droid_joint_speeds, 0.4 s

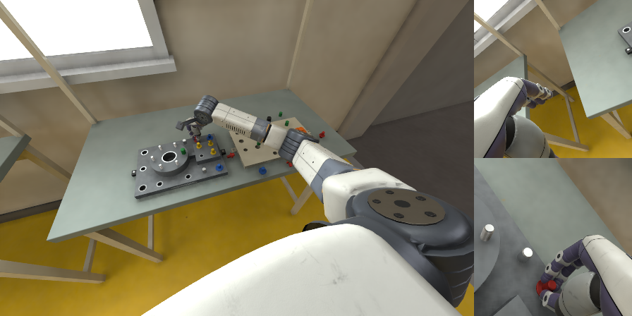R joints 57 28 -56 81 41 -67 28, 682 -130 35, 1 0 -100, 97 26 1, 5, tips 15 36 124, 24 56 125, 6 54 125, -10 43 56, -22 42 51. L joints -7 83 53 127 91 -100 32, 371 399 325, 0 0 -100, -100 0 0, 96, tips 15 12 123, 21 -106 124, 4 -106 125, -13 -107 122, -28 -104 102. Torso joints 687. Base. Head -28 50. Camera 116 -36 542, 57 -30 -77, -47 -88 0

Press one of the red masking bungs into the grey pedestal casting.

[0.04, 0.01, 0.02, 0.05, 0.02, -0.07, 0.01, 0.68, -0.001, -0.041, 0.003, 0.004, 0.041, 0.001, 0.000, 0.044, 0.003, 0.000, -0.005, 0.007, -0.001, -0.002, 0.005, 0.01, -0.02, 0.01, 0.01, 0.00, -0.02, 0.00, 0.00, 0.000, 0.000, 0.000, 0.000, 0.000, 0.000, 0.000, 0.000, 0.000, 0.000, 0.000, 0.000, 0.000, 0.000, 0.000, 0.001, 0.000, 0.000, 0.000, 0.00, 0.00]
